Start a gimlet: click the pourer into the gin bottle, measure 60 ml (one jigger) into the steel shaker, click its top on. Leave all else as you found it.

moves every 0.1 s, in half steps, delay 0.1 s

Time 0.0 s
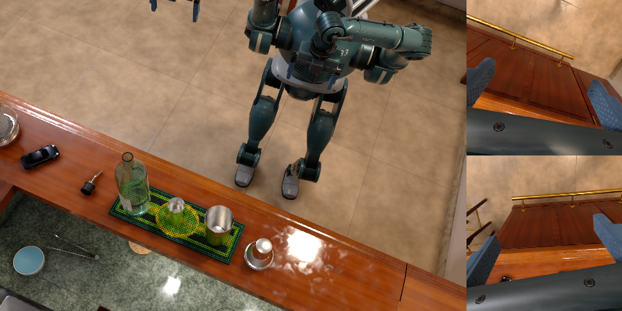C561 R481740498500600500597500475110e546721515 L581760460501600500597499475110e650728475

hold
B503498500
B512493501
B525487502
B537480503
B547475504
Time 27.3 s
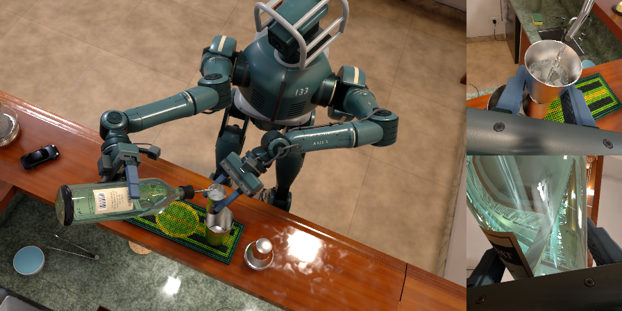C561 R465725342524492403543412519080e512747438 L510767365430547445439501579038e622745414

hold
hold
hold
hold
hold
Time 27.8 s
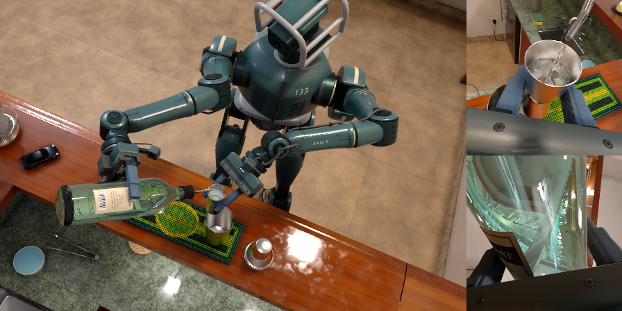C561 R465725342524492403543412519080e512747438 L510767365430547445439501579038e622745414

hold
hold
hold
hold
hold
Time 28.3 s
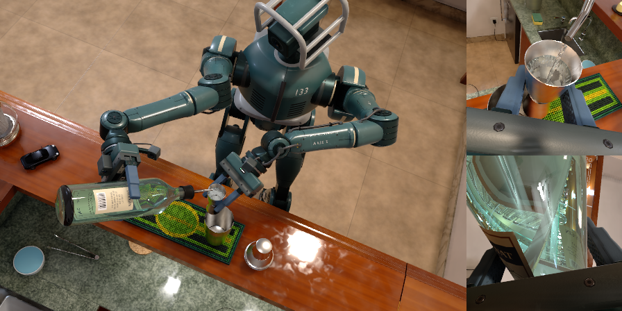C561 R465725342524492403543412519080e512747438 L510767365430547445439501579038e622745414

hold
hold
hold
hold
hold
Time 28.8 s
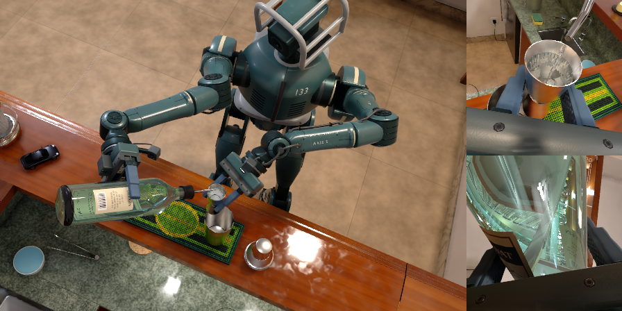C561 R465725342524492403543412519080e512747438 L510767365430547445439501579038e622745414

hold
hold
hold
R493518499505500488500e497498503
R486538495509500478500e496502499
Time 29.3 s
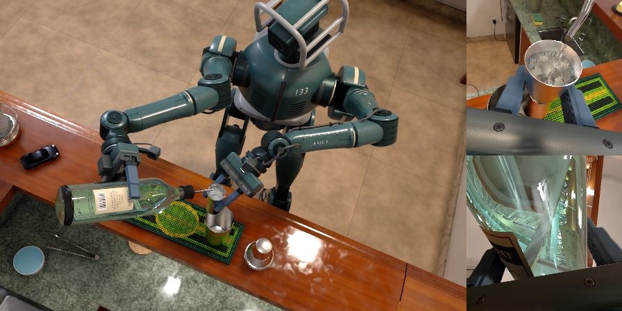C561 R465725342524492403543412518080e512747438 L510767365430547445439501579038e622745414

R481552494511500472500e494508495
R486546495510500477500e495510493
R493530499508500485500e497506497
R499506501
hold
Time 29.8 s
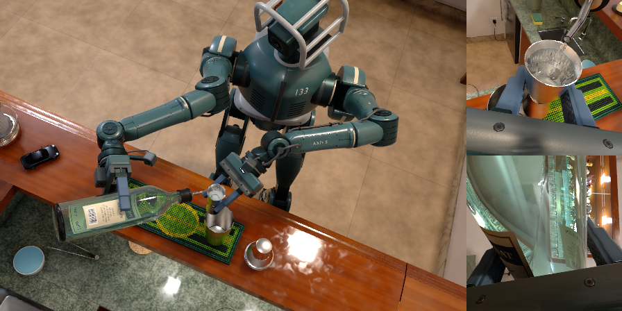C561 R461737341523495403526404511080e511749437 L510768365430547445439501579038e622745414

hold
hold
hold
hold
hold
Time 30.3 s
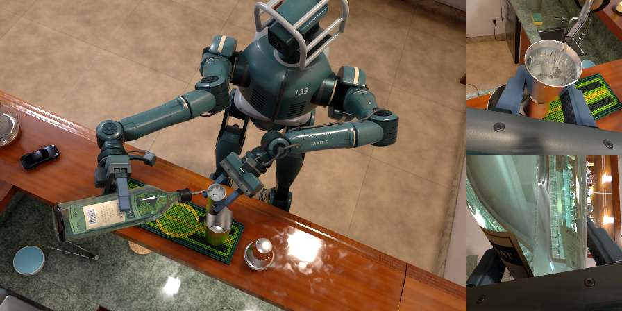C561 R461737341523496403526404510080e511749437 L510767365430547445439501579038e622745414

R503494503499500499500
hold
hold
hold
R501496501
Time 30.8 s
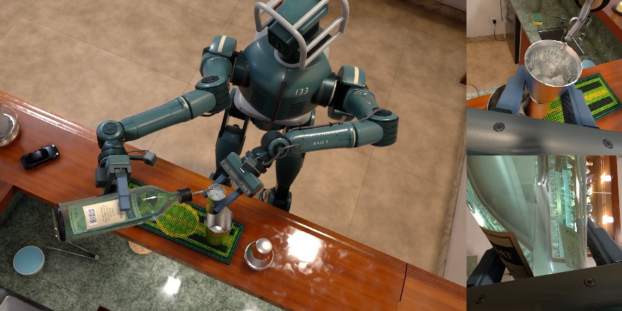C561 R461737341523495403525404511080e511749437 L510767365430547445439501579038e622745414

R500500500501500499500
R496526499506500487500
R493554499511500472500
R493570499514500467500
R497568500514500467500
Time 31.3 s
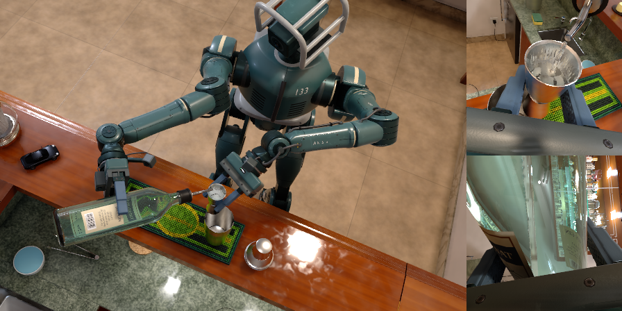C561 R460745340522498403512401505080e511751436 L510767365430547445439502579038e622745414

R504566504515500465500e505506497
R509560505514500467500e508502500
R512552508512500471500e510502498
R513542506510500477500e510502498
R510522504
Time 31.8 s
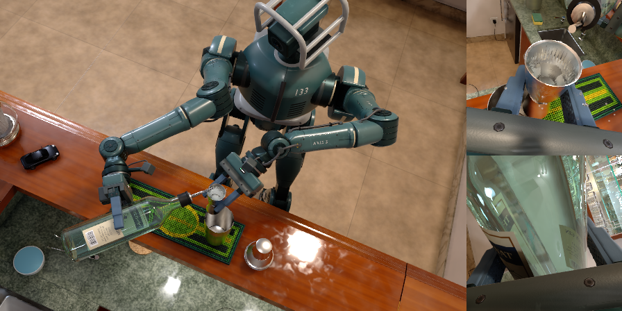C561 R461760341522503403484402493080e513752435 L510767365430547445439501579038e622745414

R504504504500500497500
R500494503
R500494503
hold
hold
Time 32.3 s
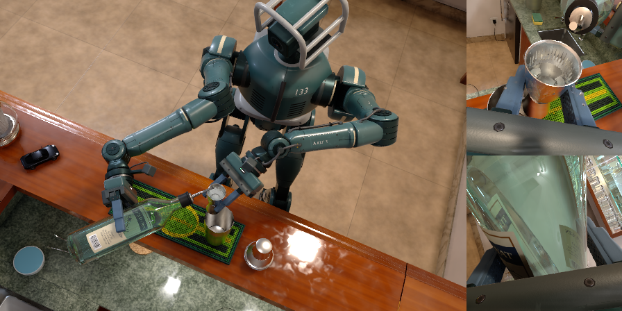C561 R462764341523504403477403491080e513752435 L510767365430547445439502579038e622745414

hold
hold
hold
hold
hold
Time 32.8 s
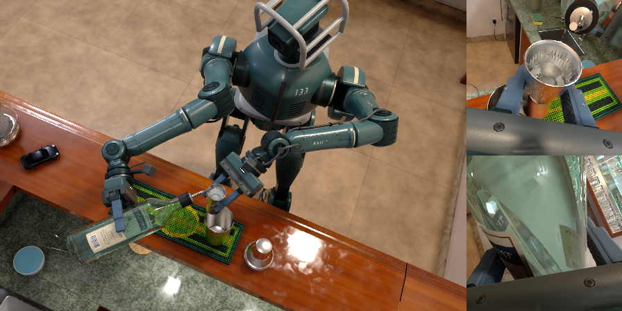C561 R462764341523504403477403491080e513752435 L510767365430547445439502579038e622745414

hold
R502494504500500500500 L500498503501500501500
R501498514502500491500 L499496507510500509500
R501502525507500480500 L495496512524500518500
R500506533511500472500 L492496515534500528500
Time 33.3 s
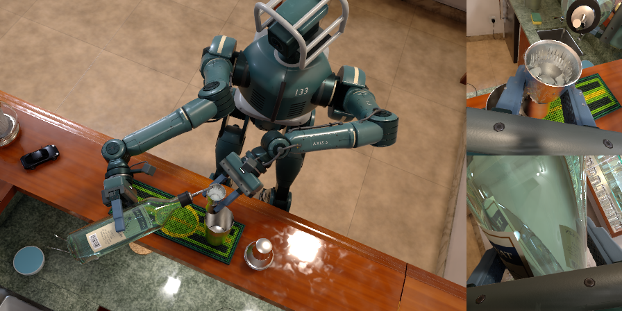C561 R462765343523505403473405489080e514751435 L510767366429546448439495579038e623746413

R501504535514500469500 L491494516539500532500e512522484
R499506537512500468500 L491498516542500534500e515524484
R501504538512500468500 L491504516543500533500
R501506538512500468500 L492508512543500533500
R501506535512500468500 L494508510542500534500
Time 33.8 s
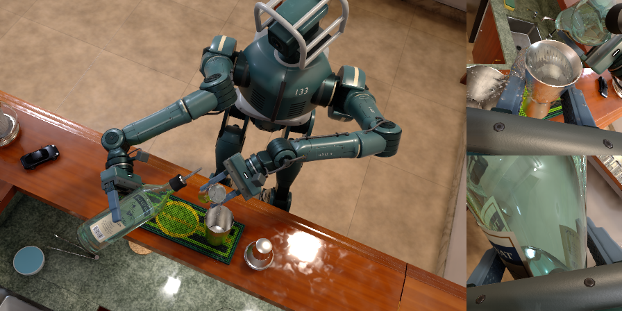C561 R462767352525510404445420477080e514746439 L507768369416541464446451569038e626754408

R501506535512500468500 L496506510542502534500
R499506537512498468500 L498504509543502533500e516538482
R501506538512498468500 L498498506541500532500e513536485
R501506538512500468500 L499496504540500533500
R499506537514500469500 L500496503542500534500
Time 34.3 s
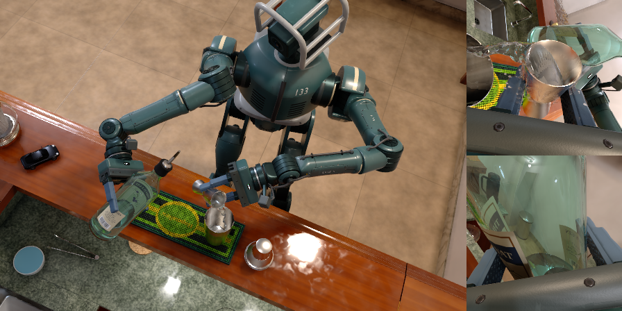C561 R462770360529514405426441469080e513742442 L506769371407527476464419546038e630762404

R501504535514500469500e487480518 L503492500542500534500
R501506535512500468500 L504488498540500533500
R502504537514500467500 L505486497542502534500
R502506537514500467500 L507486495543502533500
R502506537512500468500 L509486492543500533500
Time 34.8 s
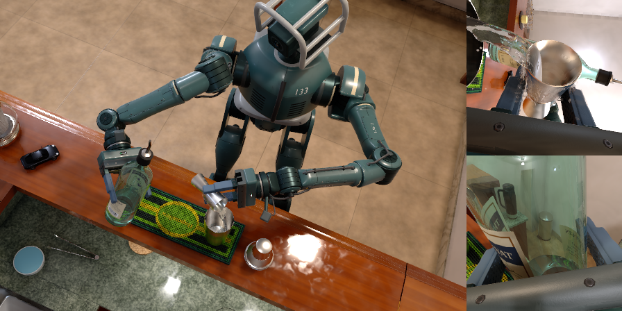C561 R462773370534517408411475462080e510737447 L506767371402504483495400507038e632778400

R501516535512500468500 L511482491542500534500
R500524533511500472500 L511484491540500533500
R501532520507500483500 L509486490534500528500
R500534508 L507488493527500521500
R500528503 L505492497516500512500
